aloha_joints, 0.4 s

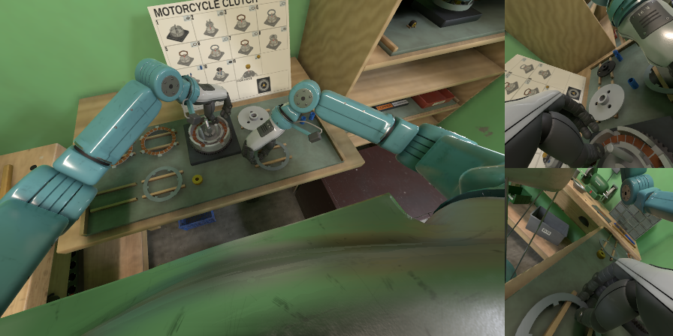R joints 40 41 -50 104 83 -68 -51, 393 -121 28, 0 7 -100, -5 100 7, 8, tips 15 35 124, 24 59 125, 6 58 125. L joints 59 10 -57 78 53 -63 -8, 535 -45 82, 4 -4 -100, -50 87 -6, 17, tips 15 -31 124, 24 -62 125, 6 -63 125. Torso joints 355. Base. Camera 113 -19 531, 44 -14 -89, -29 -96 0
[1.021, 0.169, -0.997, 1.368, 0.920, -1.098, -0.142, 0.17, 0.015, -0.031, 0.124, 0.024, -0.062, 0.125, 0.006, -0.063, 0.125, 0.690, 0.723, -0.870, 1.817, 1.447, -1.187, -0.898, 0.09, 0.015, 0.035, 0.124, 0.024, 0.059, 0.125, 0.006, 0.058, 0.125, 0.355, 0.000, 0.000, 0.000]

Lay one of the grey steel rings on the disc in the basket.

[1.077, 0.284, -0.979, 1.487, 1.029, -1.160, -0.203, 0.17, 0.015, -0.031, 0.124, 0.024, -0.063, 0.125, 0.006, -0.063, 0.125, 0.721, 0.738, -0.853, 1.867, 1.464, -1.220, -0.846, 0.00, 0.018, 0.059, 0.114, 0.022, 0.049, 0.121, 0.005, 0.046, 0.119, 0.354, 0.000, 0.000, 0.000]
